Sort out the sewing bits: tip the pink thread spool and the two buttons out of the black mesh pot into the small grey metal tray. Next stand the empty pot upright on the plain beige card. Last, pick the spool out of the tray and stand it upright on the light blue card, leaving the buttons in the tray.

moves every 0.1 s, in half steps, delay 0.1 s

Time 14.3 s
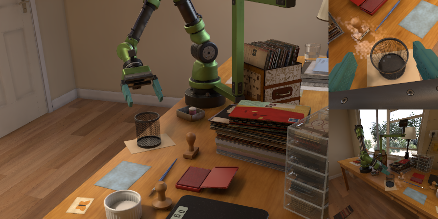C521 R479614571531558425407500462094e505525647

R564518574498454499500
R572530580500452500500
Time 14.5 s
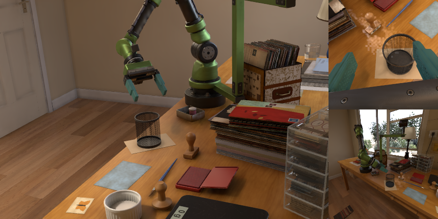C521 R484613578540558429413500450094e506524649

R577536583501452498500
R577538583501450498500
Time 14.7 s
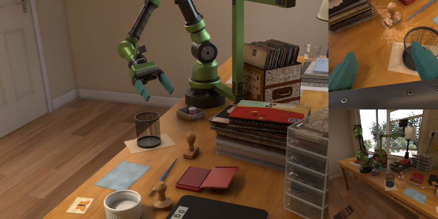C521 R492616587552558437423499436083e506525650

R574536584500450500500
R569532577500452500500
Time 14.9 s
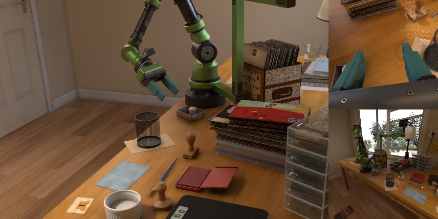C521 R498619594560558445433500426061e504525651

R559530567501456498500
R543522549501466498500
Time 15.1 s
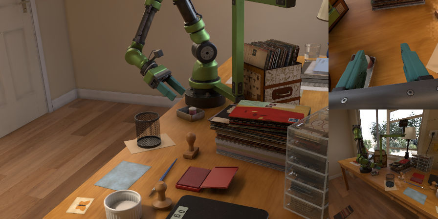C521 R508623605571558460451500413057e503525651

R526512531500478500500
R512506514500488500500
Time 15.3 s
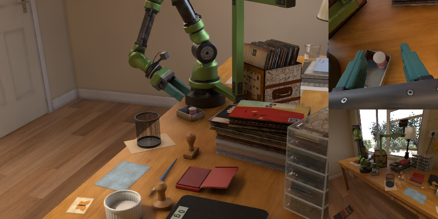C521 R512626610575558468461500408057e502526651

hold
R500500500
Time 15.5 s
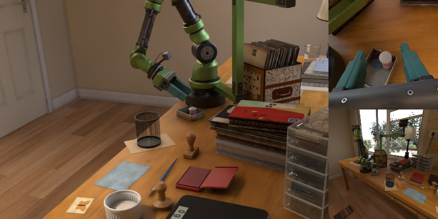C521 R514627612577558474467500405057e501526651

hold
R500500500500500500493
R504504498
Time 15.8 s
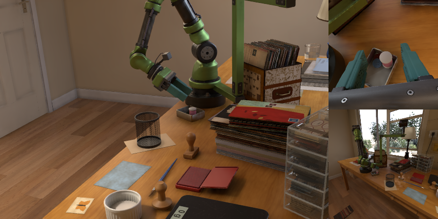C521 R514627612577558474468500405057e501526651

R508506496
R514512496
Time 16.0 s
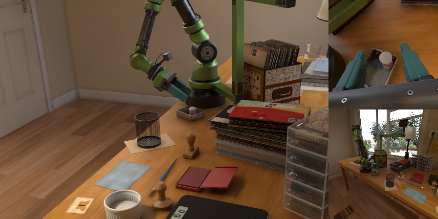C521 R515627612577558474468500405051e501526650

R518520494
R515526494498502499500
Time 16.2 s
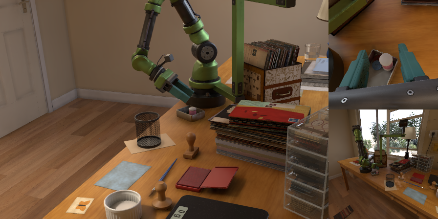C521 R516629612577558474468500405050e501527650

R512528494
R508530496
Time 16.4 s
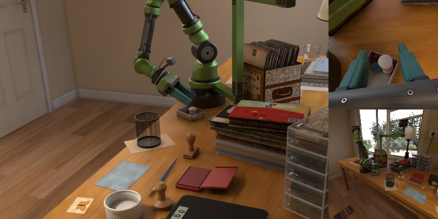C521 R518631611578557473467500405050e498528649

R503528500
R500524500
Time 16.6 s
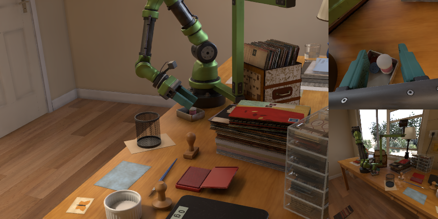C521 R519635611578557473467500406050e495530648

R498520499
R500514500
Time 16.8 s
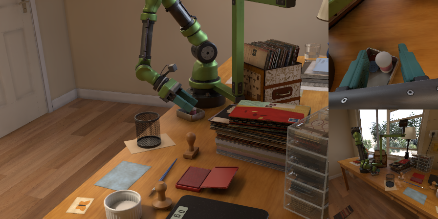C521 R519638610578557473467500406050e493532647

R500508500
hold
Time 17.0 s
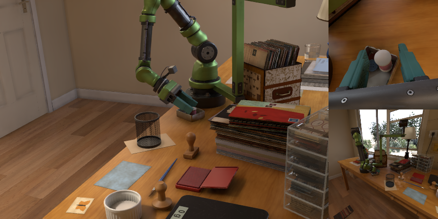C521 R519639610578557473467500406050e491533646

hold
R500500500500500500460
R500500500500500500460
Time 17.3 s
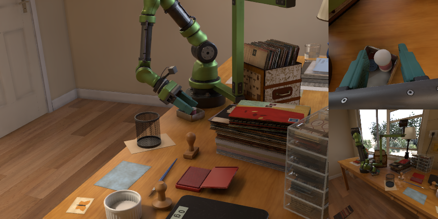C521 R519639610578557473467500406050e491533646

R500500500500500500460
R500500500500500500460
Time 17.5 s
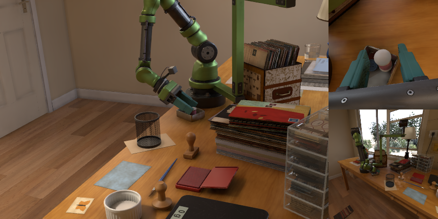C521 R519639610578557473467500406042e491533646

R500500500500500500472
hold
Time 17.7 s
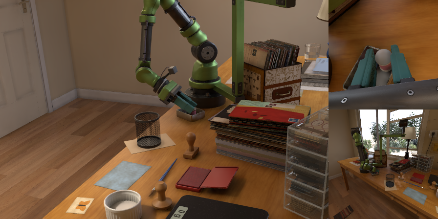C521 R519639610578557473467500406027e491533646

R500498500
R500490500
R500478500
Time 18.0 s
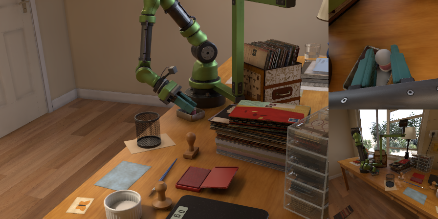C521 R519639610578557473467500406026e491533646

R499464502
R500454500
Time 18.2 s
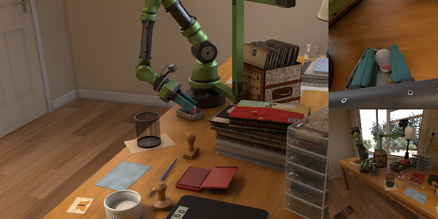C521 R519637610578557473467500406026e493531647

R500460500
R502472501
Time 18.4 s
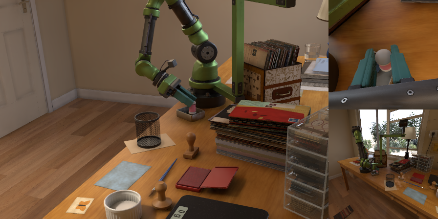C521 R519632610577557473467500406026e498528649

R500486500
R500496500
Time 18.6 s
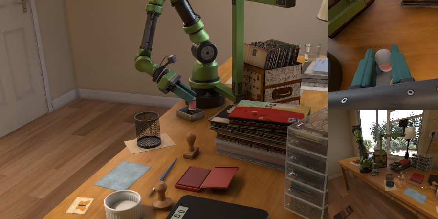C521 R519629611577557473467500406026e501526650

hold
hold
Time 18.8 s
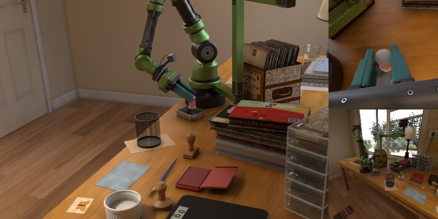C521 R519628611578557473467500406026e502526650

R498502499493494505500
R495502496483488509500
R489504494468478518500
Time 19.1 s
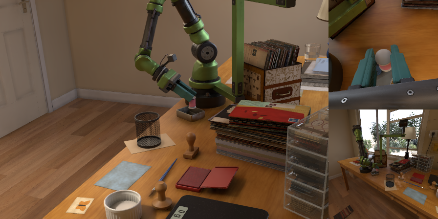C521 R519628611577558473469498405026e502526650

R483508492456468524500
R480510490447460529500
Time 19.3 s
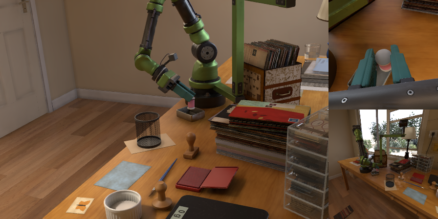C521 R518629610576559473477485404026e502526650

R477512487444454532500
R474512487443452534500
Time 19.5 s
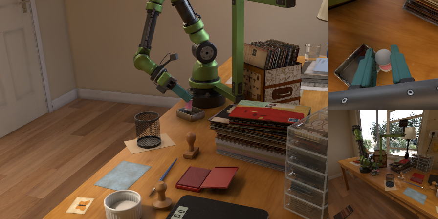C521 R515630609573562472494464407026e501526651

R473512486443452534500
R471514485444450535500
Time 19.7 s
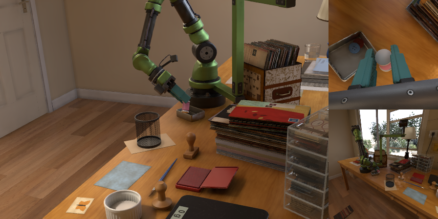C521 R513631608571564472511450414026e500527652

R471514485446450536500
R468514485447448535500e481510518
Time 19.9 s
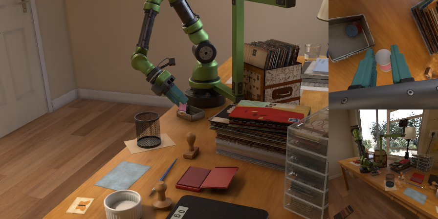C521 R510632606568567470533436431026e499527653

R468514485449448536500e477512520
R471514485450446537500
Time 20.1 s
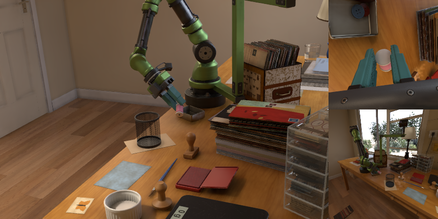C521 R506634604564570469558429460026e496528655

R471514485452446538500
R471514485453444537500
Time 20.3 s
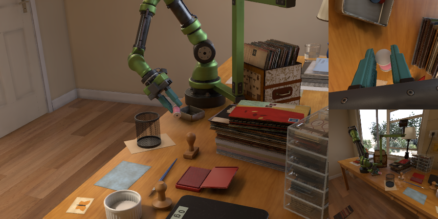C521 R504635603561572468570432480026e494530657

R471512485453444537500
R471512488455442538500
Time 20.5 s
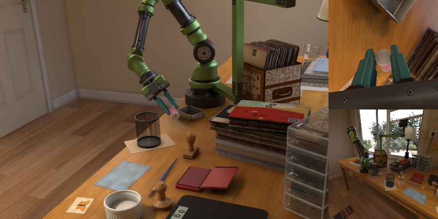C521 R500637601556576467582445515026e492531658

R476512489458442538500
R479512488462446536500
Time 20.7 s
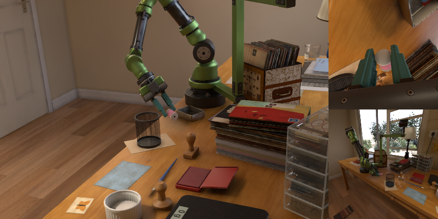C521 R496639599553578465583462542026e489533661

R482514491467452532500
R487518494476466524500
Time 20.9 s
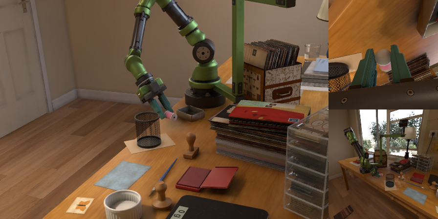C521 R494640598549579465575482563026e487534663

R492524497485478516500
R497526498
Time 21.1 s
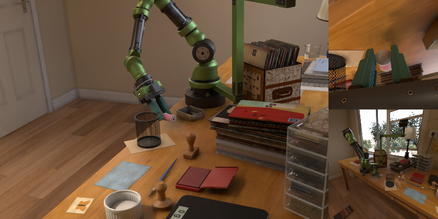C521 R492642597546581463567495574026e485536665

R500526500499498502500
R500520500
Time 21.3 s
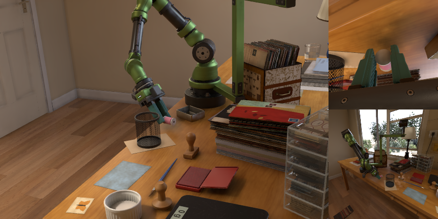C521 R492644597546581463563500578026e483538665

R500512500500500500521
hold
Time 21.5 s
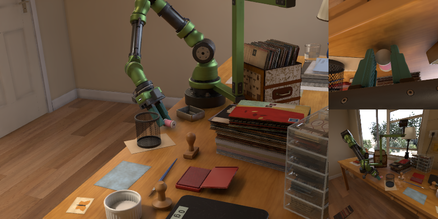C521 R492647597546581463563500578026e481540664

hold
R500500500
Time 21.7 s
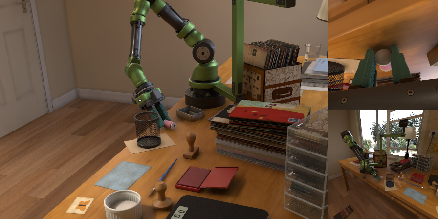C521 R492648597546581463563500578026e480540664

hold
hold
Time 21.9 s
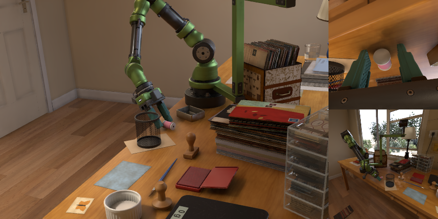C521 R492648597546581463563500578047e480540664

hold
hold
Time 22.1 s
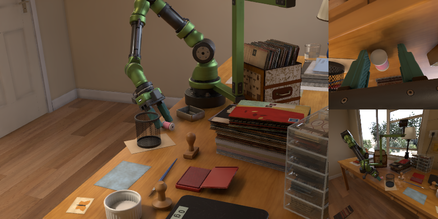C521 R492648597546581463563500578047e480540664

R499494502505500507500
R498488503512500514500
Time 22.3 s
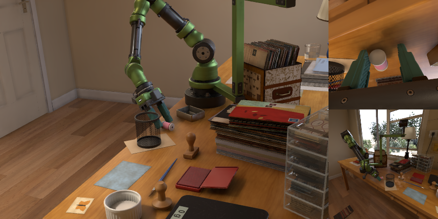C521 R492648597546581463563500578047e480540664

R493480505520500523500
R493474505528500532500
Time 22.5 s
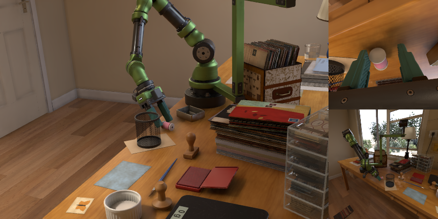C521 R492647597541585467563500578047e484537662

R499468502535500543500
R504466498538500545500
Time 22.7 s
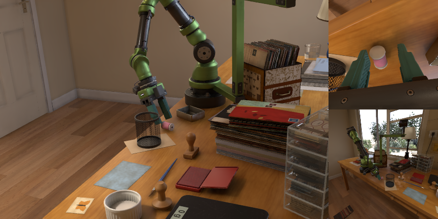C521 R491644598530592476563500578047e494530655

R509468495540502547500
R514472488538502548500
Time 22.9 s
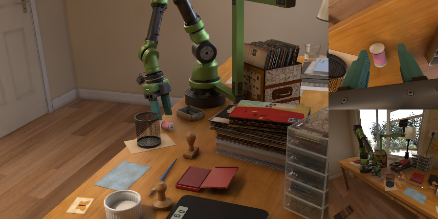C521 R491640598514599490563499578047e507524649

R518476484538500548500
R520480480538500548500
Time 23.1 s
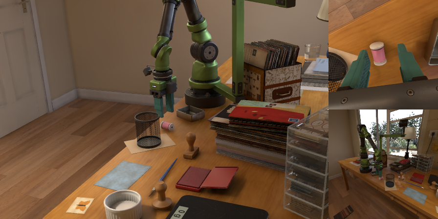C521 R493637597495600505563499577047e514523644

R523488477535502546500
R522492479530502539500
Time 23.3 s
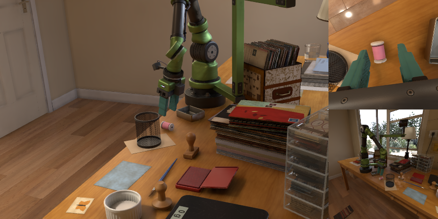C521 R495635595477595520564499577047e516524637

R517496485523500529500
R512500491514500518500
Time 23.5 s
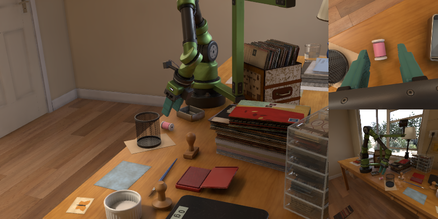C521 R497634592463588531564500576047e517527628

R507500495507500508500
hold
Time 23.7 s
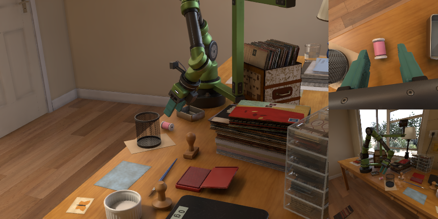C521 R498633591458584535564500577047e517529624

hold
hold
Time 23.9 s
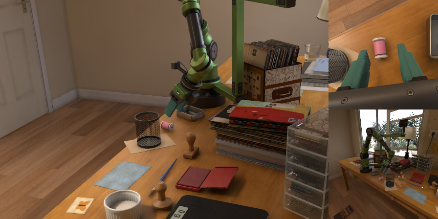C521 R499633591456582537564500576047e517530623

R497504500502500501500
R494510501503500502500
R489518501503500505500
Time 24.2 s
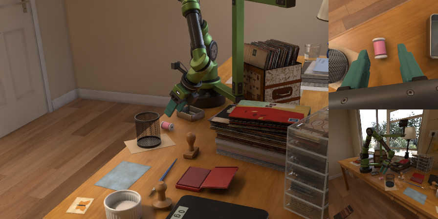C521 R499634591456582537564500576047e517530622

R484524500505500507500
R486530499507500508500
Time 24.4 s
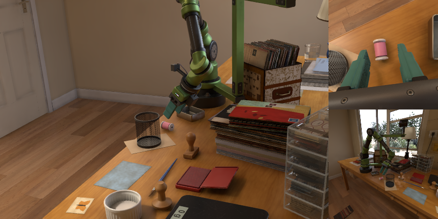C521 R497636591455580538564500576047e516531620

R488532499505500507500
R494532498502500504500
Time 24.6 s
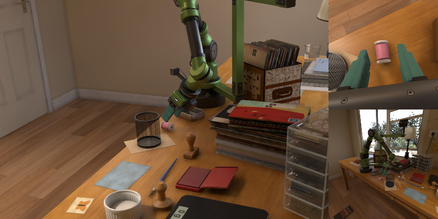C521 R496639591452578541565500576047e515534617

R497530500502500501500
R497524500
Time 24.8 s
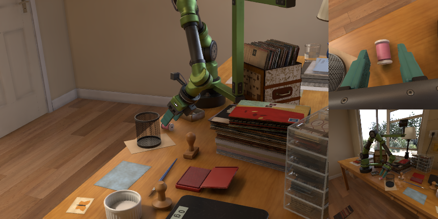C521 R495642591451577541565500576047e515536613

R500520500
R501514498
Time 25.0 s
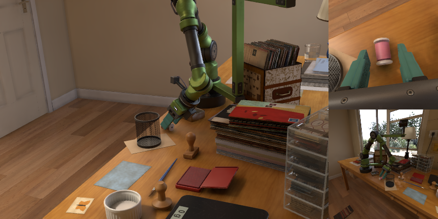C521 R495645591451576542565500576047e514538612

R500508500
R500504500
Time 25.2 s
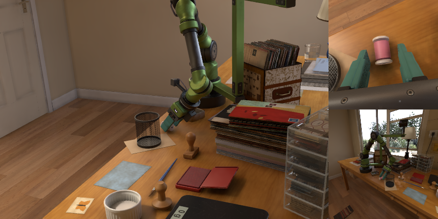C521 R495647591451576542565500576047e514539610

hold
hold
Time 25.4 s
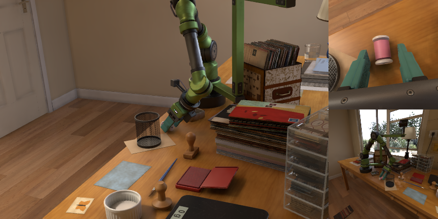C521 R495647591451577542565500576047e514540610

R500500500500500500460
R500500500500500500460
R500500500500500500460
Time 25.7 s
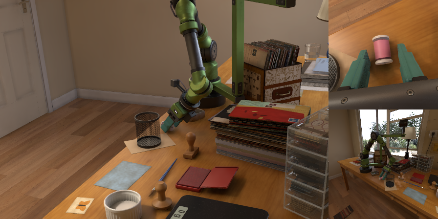C521 R495648591451577542565500576047e514540610

R500500500500500500460
hold
